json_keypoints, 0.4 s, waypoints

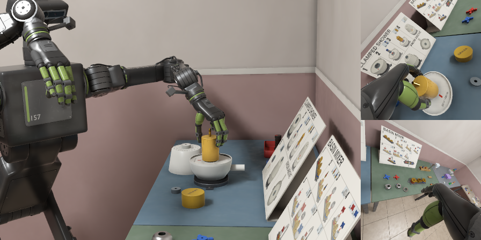R 520 -158 375, 0 0 -100, 100 0 0, 96, tips 15 -12 123, 21 106 124, 4 106 125, -13 107 122, -28 104 102. L 433 398 141, -1 0 -100, -98 -18 1, 63, tips 15 -8 124, 24 -86 126, 6 -85 126, -10 -40 66, -22 -39 60. Base. Camera 1690 -722 586, -76 61 -22, 63 78 -4
{"right": {"points": [520.3, -157.6, 495.2, 461.9, -157.7, 375.4, 577.9, -157.7, 375.0], "thumb": [15.0, -12.0, 123.1], "index": [21.1, 105.6, 124.2], "middle": [4.0, 106.3, 125.3], "ring": [-12.5, 106.7, 121.6], "little": [-28.1, 104.4, 102.2]}, "left": {"points": [433.8, 397.7, 261.0, 392.3, 390.6, 141.3, 473.6, 405.5, 140.7], "thumb": [15.1, -7.9, 124.5], "index": [23.7, -85.7, 125.5], "middle": [6.0, -85.3, 125.6], "ring": [-10.3, -40.1, 66.0], "little": [-21.7, -38.8, 59.7]}, "base": [0.0, 0.0, 0.000]}

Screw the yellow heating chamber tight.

{"right": {"points": [520.3, -157.6, 495.1, 462.1, -157.6, 375.2, 578.1, -157.6, 375.0]}, "left": {"points": [436.1, 398.0, 261.4, 414.6, 362.2, 141.5, 456.1, 434.0, 141.3], "thumb": [15.4, -7.2, 124.5], "index": [23.6, -85.1, 125.5], "middle": [6.0, -84.6, 125.8], "ring": [-10.3, -40.5, 65.6], "little": [-21.2, -39.2, 59.4]}}
